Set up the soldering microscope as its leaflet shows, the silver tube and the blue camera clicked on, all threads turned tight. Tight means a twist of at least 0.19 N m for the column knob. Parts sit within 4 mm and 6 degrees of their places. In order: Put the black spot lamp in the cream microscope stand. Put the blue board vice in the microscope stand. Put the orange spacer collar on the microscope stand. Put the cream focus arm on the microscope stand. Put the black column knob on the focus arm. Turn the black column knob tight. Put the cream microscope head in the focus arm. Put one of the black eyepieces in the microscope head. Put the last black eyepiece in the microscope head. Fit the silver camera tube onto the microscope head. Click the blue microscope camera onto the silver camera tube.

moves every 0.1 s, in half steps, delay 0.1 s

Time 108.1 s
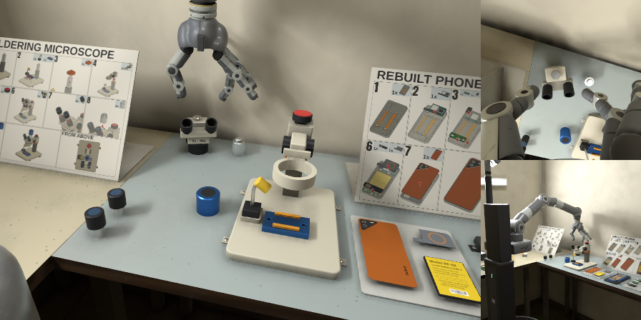C528 R478560451498599514600501505081t500447676i530624657m500551678r470624657e443462353

R487528515501484498500
R494524506503492499500
hold
R501502498500500500500
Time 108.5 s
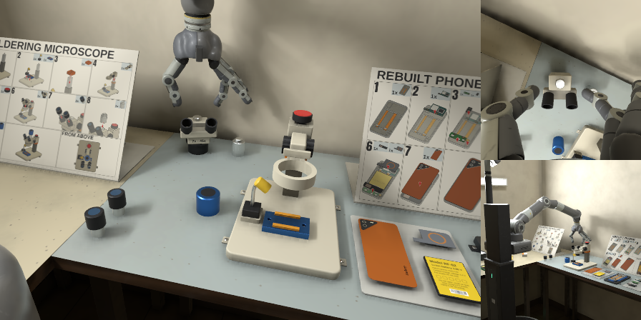C528 R476565454498599515599500516081t500447676i530624657m500551678r470624657e444467356

hold
hold
hold
R498520499t500504500m500496500
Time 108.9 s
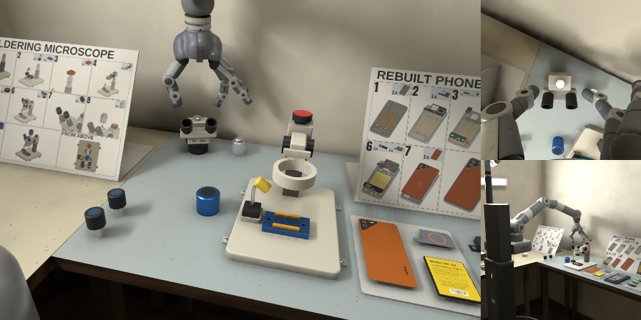C528 R476566454498599515599500517081t500447676i530624657m500551678r470624657e444467356

R498542499t500505500m500495500
R498552499m500495500
R500546500t500505500m500495500
R500540500t500505500m500495500
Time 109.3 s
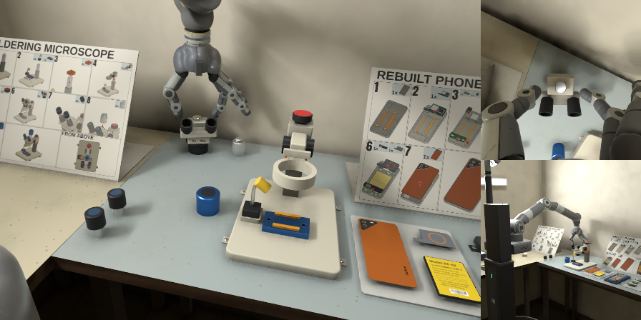C528 R476573454498599514599500516073t500450676i530625657m500547678r470624657e444470357

R500532500t500505500m500495500
R500520500t500505500m500495500
R501510498t500505500m500495500
Rt500505500m500495500
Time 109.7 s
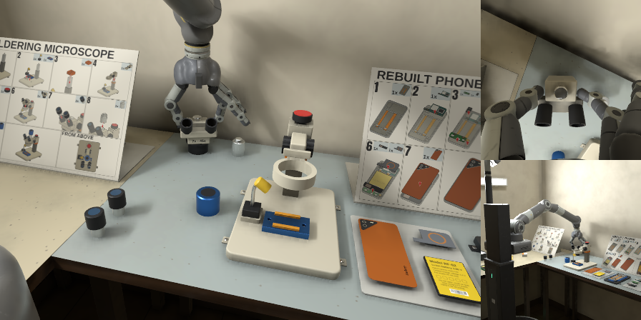C528 R475580454498599515599500516062t500456676i530625657m500541678r470624657e444473359

R500500500t500505500m500495500
Rt500505500m500495500
Rt500506499i500499501m500492499r500499501
Rt500517496i500495505m500474493r500496504
Rt500528491i500493506m500458484r500493506
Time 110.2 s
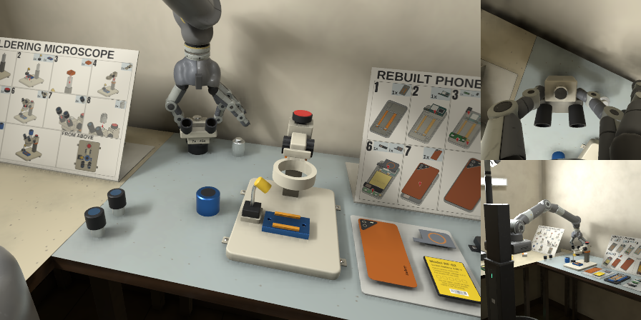C528 R475581454498599515599500516054t500460676i530624657m500537678r470624657e444473359

Rt500531490i500493506m500455481r500492506
Rt500533489i500492506m500454480r500492506
R501494498i500492506r500492506
R503476492i500492506r500492505
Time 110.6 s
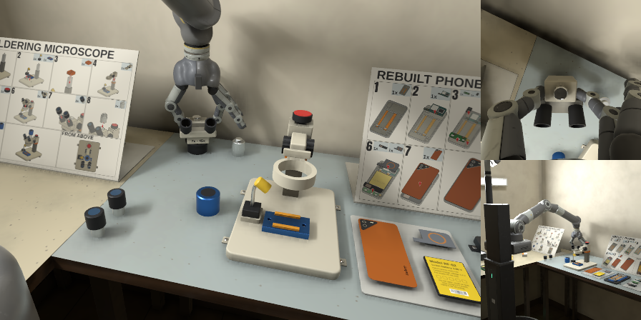C528 R475581454498599515599500516051t500461676i530615665m500535678r470615665e444473359

R505452482i500492505r500492505
R508432460502502501500i500492505r500492505
R513420434502506501500i500494504r500492505e480414455
R519424414500510500500i500493504r500492505e481410446
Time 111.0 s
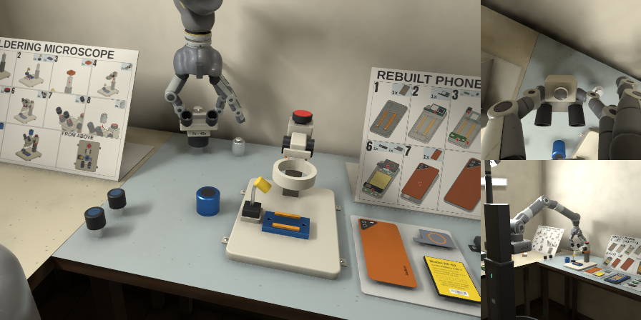C528 R477571447498599516599500515051t500461676i530606671m500536678r470605671e444465355

R524432407498514499500i500496502r500492504
R533440404497516501500
R542440405497518501500i500498501r500496502
R548440407497518501500
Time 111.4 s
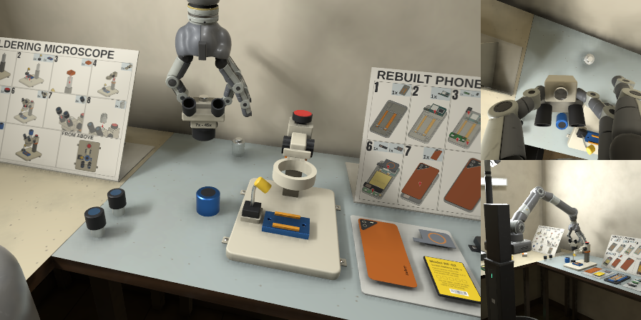C528 R482559430499599516600500506051t500461676i530601674m500536678r470597675e440445341

R551442409497518501500
R554446409499518502500
R554452409499518502500
R556456405498518499500
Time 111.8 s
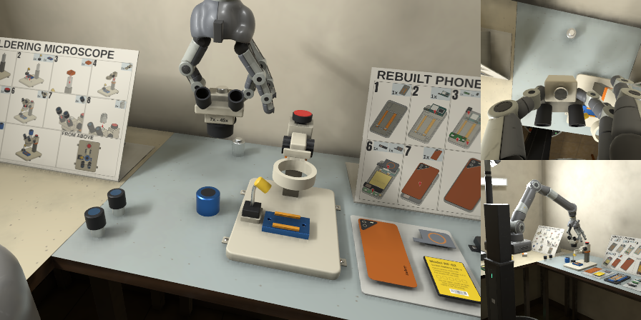C528 R494546407501599517600501490051t500461676i530599675m500536678r470595676e442432327

R558462404498516499500
R561466406497514501500
R566470409497512501500
R573476417498508499500
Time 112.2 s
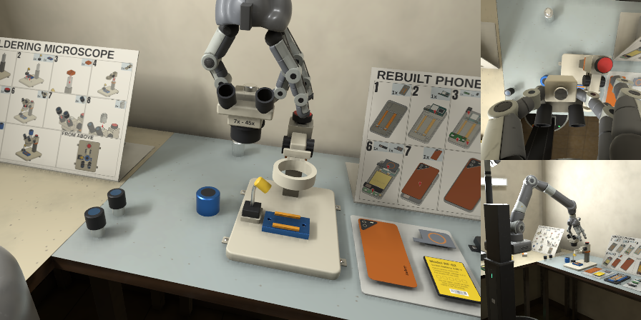C528 R507539386503599517598500479051t500461676i530599675m500536678r470595676e445424313

R578482427
R570500446
R555516465
R531524482
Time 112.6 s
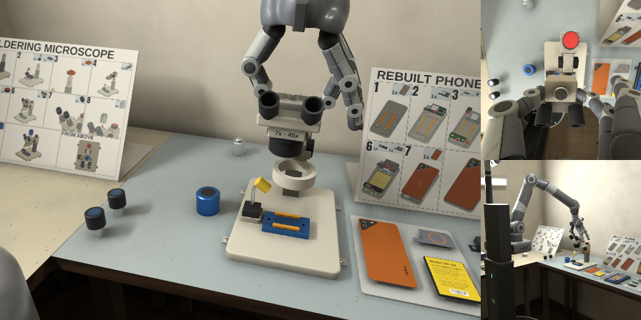C528 R523539372504599516597500476051t500461676i530599675m500536678r470595676e451422308

R514522493
R502510497500502500500
hold
R498494499
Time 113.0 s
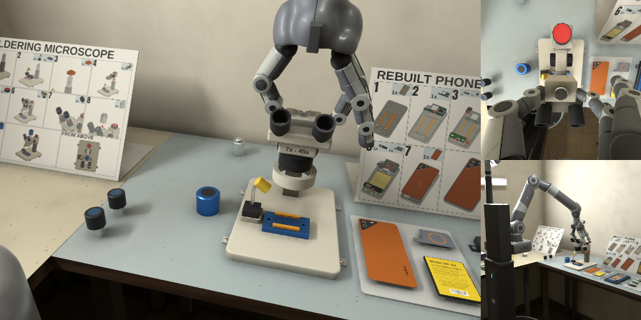C528 R526543370504599516597500476051t500461676i530599675m500536678r470595676e454423311

R500496500
hold
hold
R499494497498500499500
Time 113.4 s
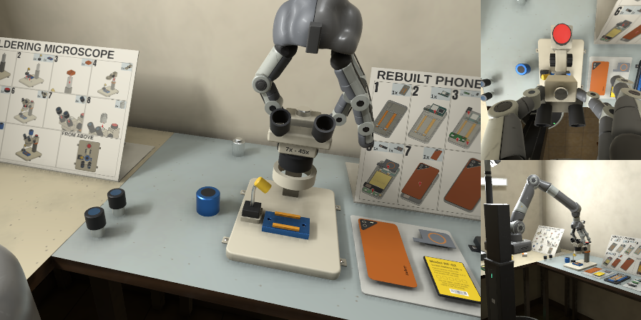C528 R526543370504599516597500476051t500461676i530599675m500536678r470595676e454424311

R500496500496498499500
R501498503491498499500
R501500503
R497502501497500501500
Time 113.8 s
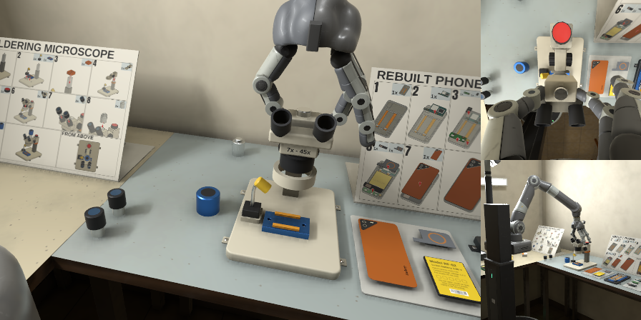C528 R526544371505599512597498477051t500461676i530599675m500536678r470595676e454424313

R498504499
R499504497
R498506499
R498506499
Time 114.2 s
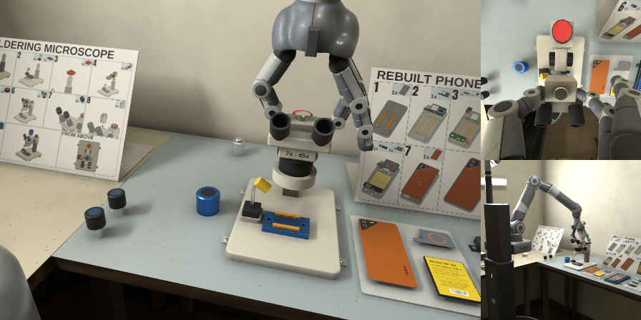C528 R526545371504599512597499477051t500461676i530599675m500536678r470595676e454425314

R501506498
R501506498
R500506500
R498504499
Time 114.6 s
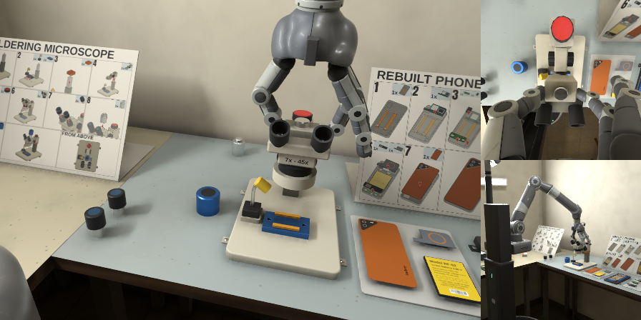C528 R526548370504599512597499477051t500461676i530599675m500536678r470595676e454426316

R498504499
R500506500
R500506500
R499506502
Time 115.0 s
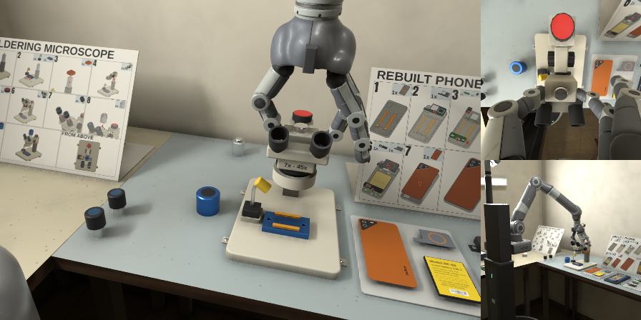C528 R526551371504599512597499477051t500461676i530599675m500536678r470595676e455427317

R499506502
R500502500
R500494500
hold
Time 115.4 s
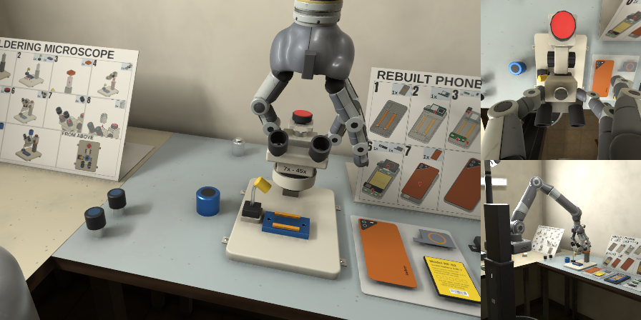C528 R526552371504599512597499477051t500462676i530599675m500536678r470595676e455427318

hold
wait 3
Rt500529491i500499500m500457483
R500498500t500513497m500480495
Rt500499500i500501500m500500501
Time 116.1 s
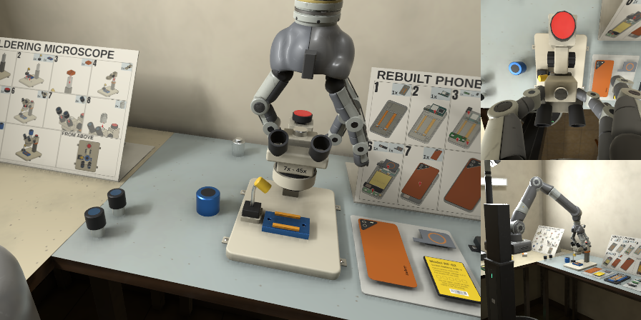C528 R526552371504599512597499477051t500462676i530599675m500536678r470595676e455427318

Rt500498500i500501500m500501500
Rt500497500m500502500
Rt500497500m500503499
Rt500491500i500509494m500509499r500511494
